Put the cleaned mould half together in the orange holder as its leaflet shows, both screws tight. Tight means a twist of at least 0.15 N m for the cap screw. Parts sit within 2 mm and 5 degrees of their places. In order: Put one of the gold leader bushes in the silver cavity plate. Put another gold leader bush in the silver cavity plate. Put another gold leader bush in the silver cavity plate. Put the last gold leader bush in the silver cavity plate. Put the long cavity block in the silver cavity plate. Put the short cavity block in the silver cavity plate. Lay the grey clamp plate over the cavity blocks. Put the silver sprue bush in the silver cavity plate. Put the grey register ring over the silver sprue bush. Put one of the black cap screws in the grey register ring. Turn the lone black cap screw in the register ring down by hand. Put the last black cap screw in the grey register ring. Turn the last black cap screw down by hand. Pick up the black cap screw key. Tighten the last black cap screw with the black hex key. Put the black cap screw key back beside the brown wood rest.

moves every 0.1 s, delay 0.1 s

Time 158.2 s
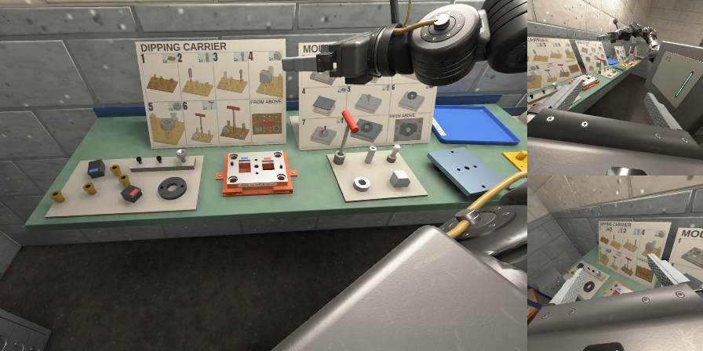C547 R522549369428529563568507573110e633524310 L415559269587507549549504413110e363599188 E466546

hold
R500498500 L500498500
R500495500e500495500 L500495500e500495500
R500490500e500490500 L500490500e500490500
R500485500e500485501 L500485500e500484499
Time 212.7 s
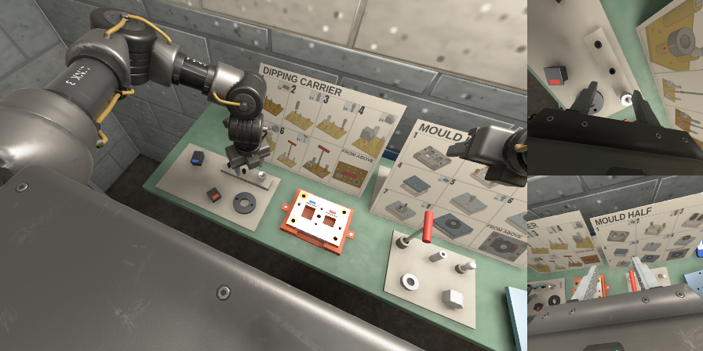C559 R597596315521582553593500463060e630507259 L489664354496599513589498546061e441568354 E525558

L453500519501472506500e480489500
L454500519502472506504e483487500
L453499520503471506500e484489499
L455499519503472506503e484494498
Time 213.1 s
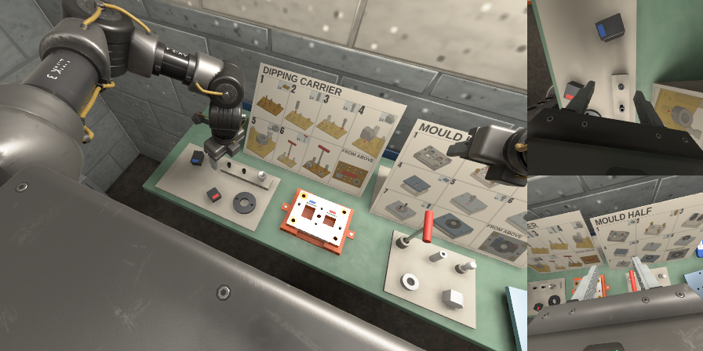C559 R597595315521582553593500463060e630507259 L469664362483598510562503579069e432564354 E525558

L458502517503475506500e485501497
L461505517504477506500e488504497
L467507514504481505500e493505498
L475509510503485504500
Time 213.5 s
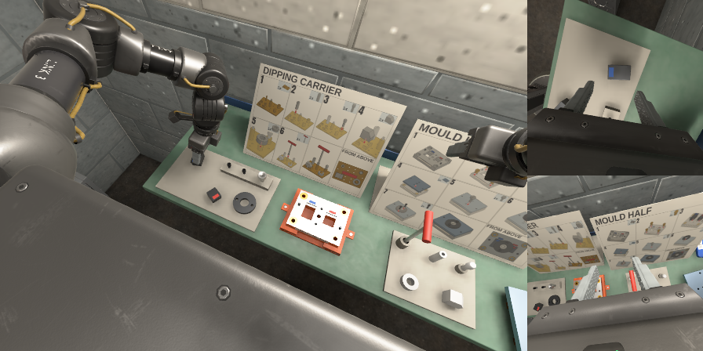C559 R597596315521582553593500463060e631507259 L452666370472596506529502596072e426563353 E525558

L484509506503490503500
L491509504502495502503
L497507502
L500504500
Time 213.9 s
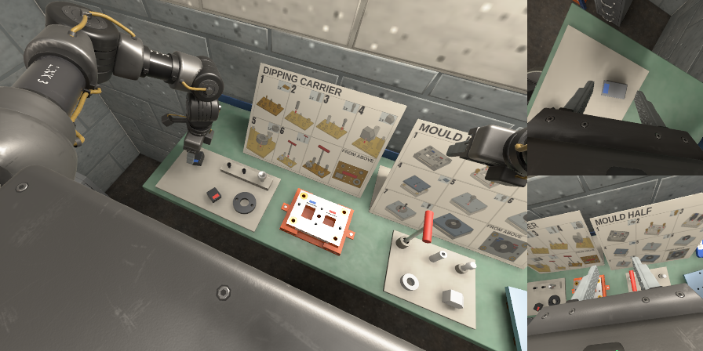C559 R597595315521582553593500463060e630507259 L446670373467594505517500599072e425566352 E525558

L500501500500500500500
L500500500
hold
hold
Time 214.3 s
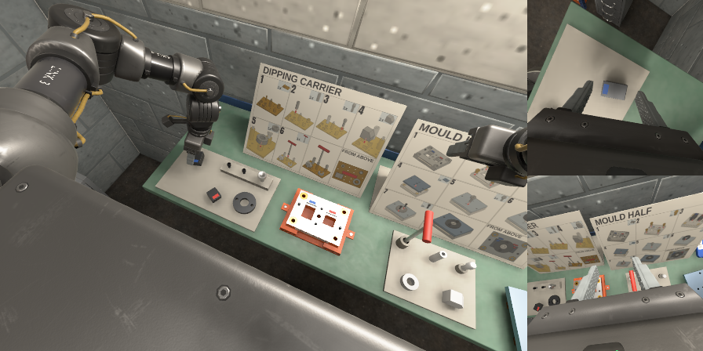C559 R597596315521582553593500463060e630507259 L446670373467594505516500599075e425566352 E525558

L500508500500500500487
L499516500500500500481
L499518500
L500515500
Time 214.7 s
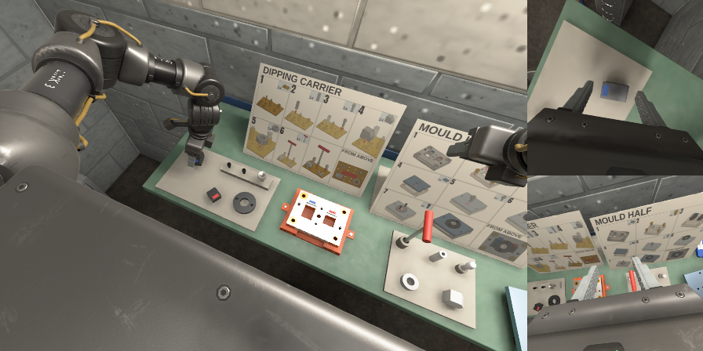C559 R597596315521582553593500463060e630507259 L445675373467594505516500599067e426569352 E525558

L500508500
L500503500
hold
L500500500500500500479
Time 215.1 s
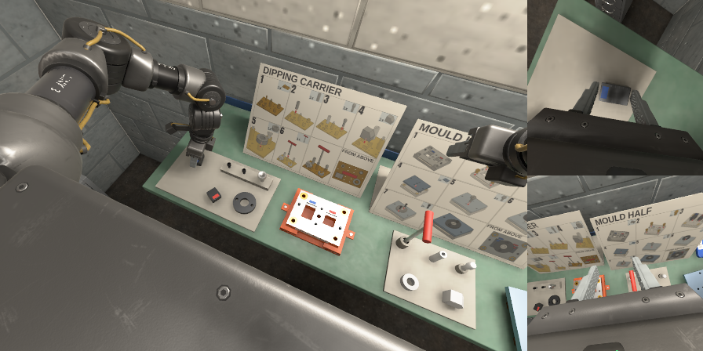C559 R597596315521582553593500463060e630507259 L445678373467594505516500599056e427571352 E525558

hold
hold
hold
hold
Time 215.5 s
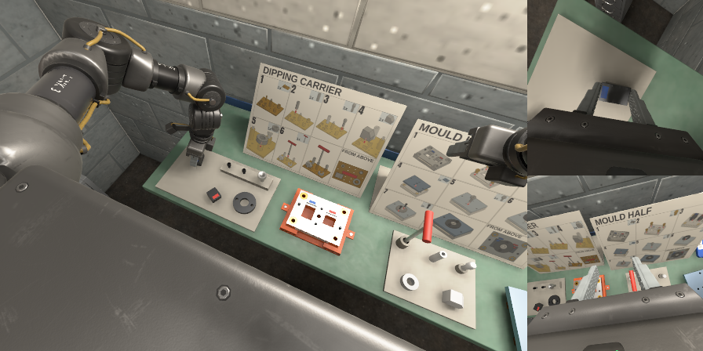C559 R597596315521582553593500463060e630507259 L445678373467594505516500599049e427571352 E525558

hold
L501491499
L502481499500502499500
L506473497498506499500
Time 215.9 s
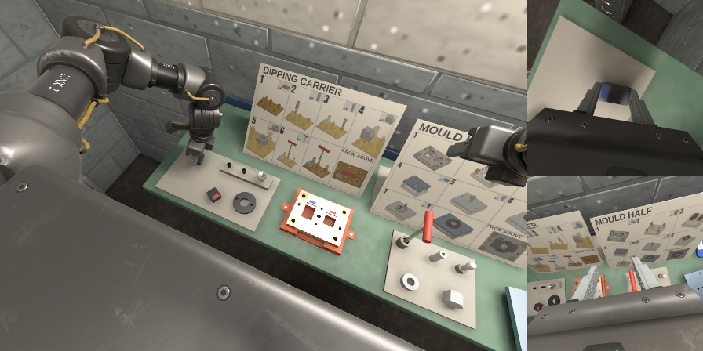C559 R597596315521582553593500463060e630507259 L446676372468594505517500599049e427571352 E525558

L511470493496512499500
L520471489493520497500e502478504
L528474485491527496500
L535481481489535495500
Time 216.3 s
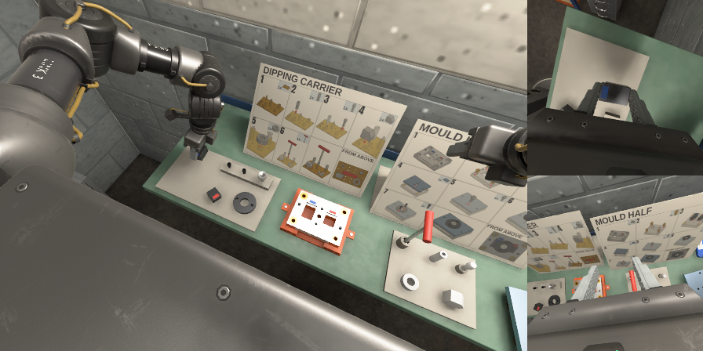C559 R597595315521582553593500463060e631507259 L452664369472596505539506592049e425562353 E525558

L541489478487542494500
L544495476487545493500
L544499475489546492500
L544500475491547491500e519496503
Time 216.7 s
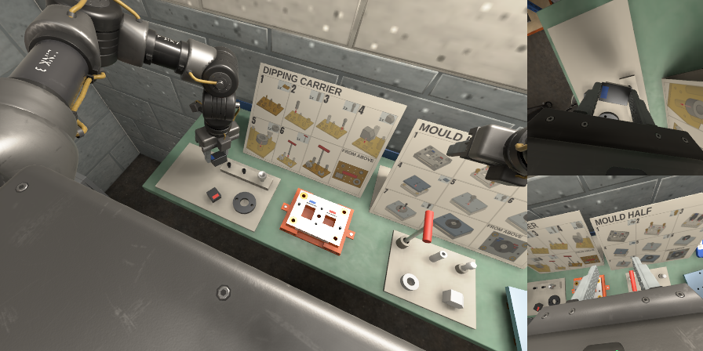C559 R597595315521582553593500463060e630507259 L469660360483599502585514550049e430558354 E525558

L545499475492547491500
L546498475493548490500
L546499475495548490500
L545499475497549489500
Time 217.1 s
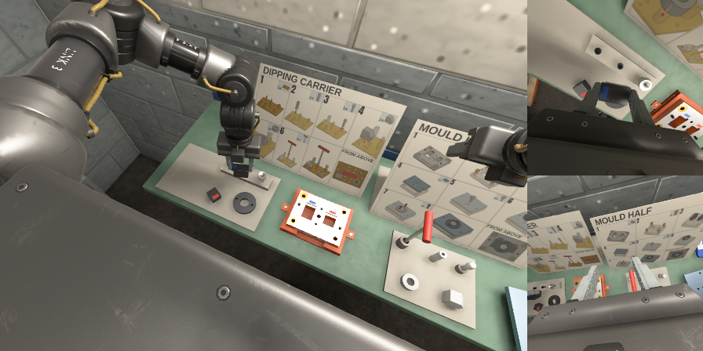C559 R597596315521582553593500463060e630507259 L488660349497600497598503482049e438558355 E525558

L545499475498549489500
L544499475500548488500e524499500
L544499475502547488500
L545498475503547487500
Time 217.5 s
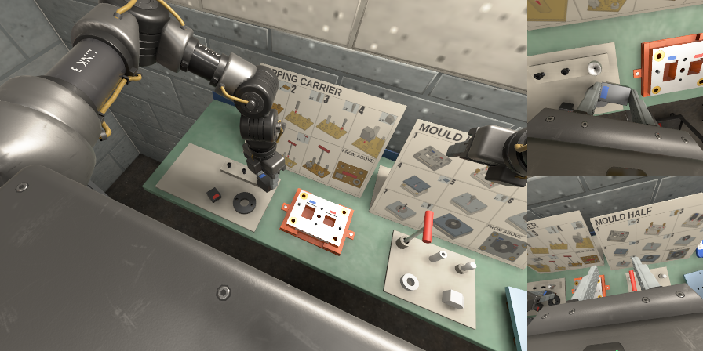C559 R597596315521582553593500463060e630507259 L508660339510599494561489422049e449559356 E525558

L545498475504547487500
L543500476506545487500
L539503478506541488500
L532506482506534489500e522506495
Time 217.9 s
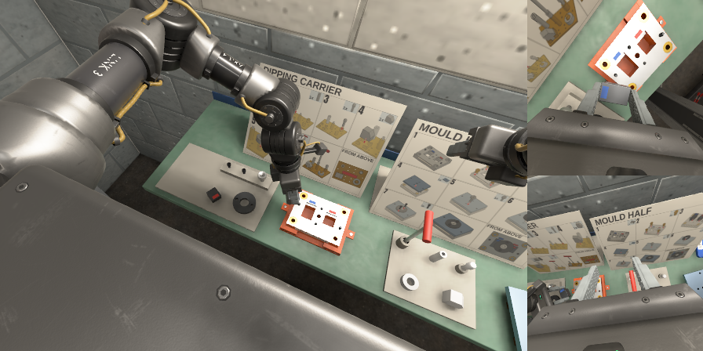C559 R597595315521582553593500463060e630507259 L526660328522597489497490401049e460560354 E525558

L526509486505528491500
L518513490504519493500
L511514494503512496500
L505513497502506498500
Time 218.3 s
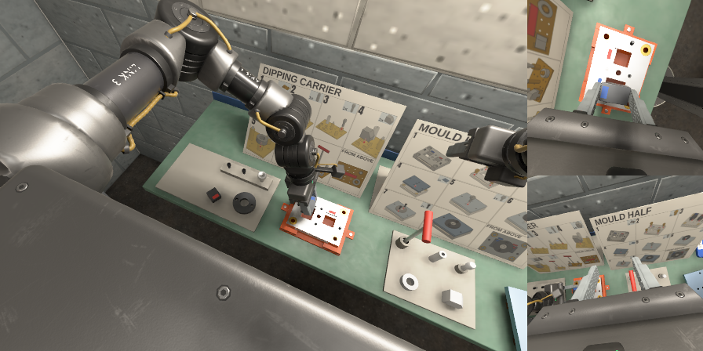C559 R597596315521582553593500463060e630507259 L536666323529595486461499408049e468564352 E525558

L501510499500502499500
L499507500
L499503501
hold
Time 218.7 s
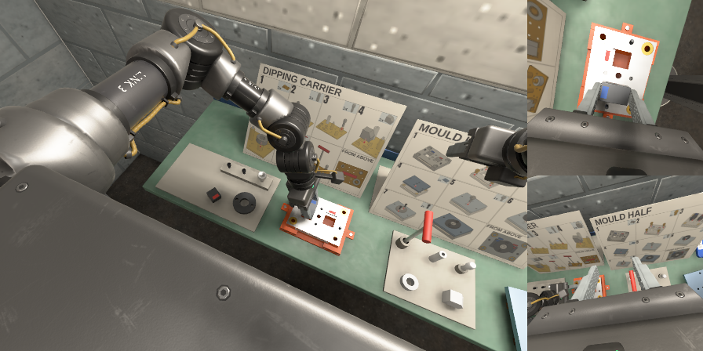C559 R597596315521582553593500463060e630507259 L537670322530594486457500410049e469568351 E525558

hold
L500499499
hold
hold
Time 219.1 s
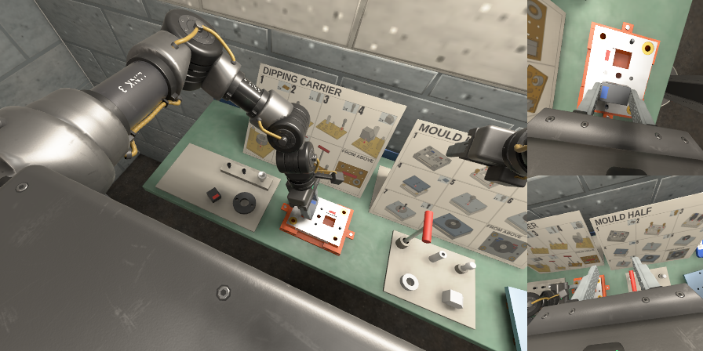C559 R597596315521582553593500463060e630507259 L537670322530594486458500409049e469568351 E525558

hold
L500502500
L500504500
L499504499
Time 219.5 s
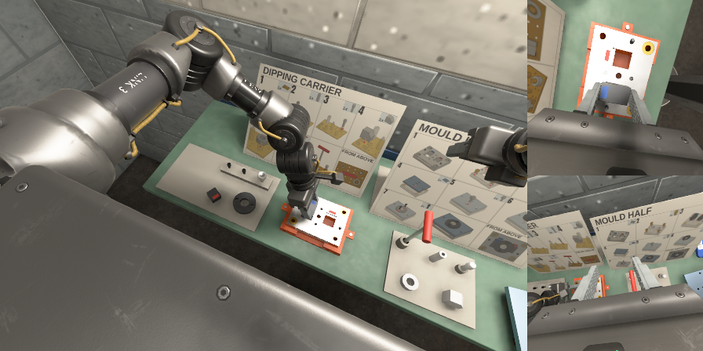C559 R597596315521582553593500463060e630507259 L537671322530594486458500409049e469569351 E525558

L499503500
L500502500
hold
hold
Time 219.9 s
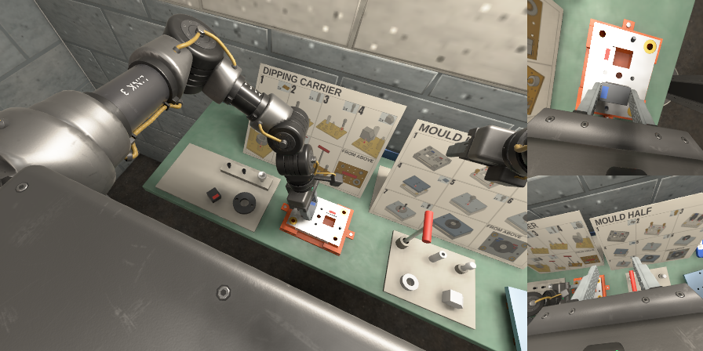C559 R597596315521582553593500463060e630507259 L537672322530594486458500409049e469570351 E525558

hold
hold
L500503499
L500508499500500500510
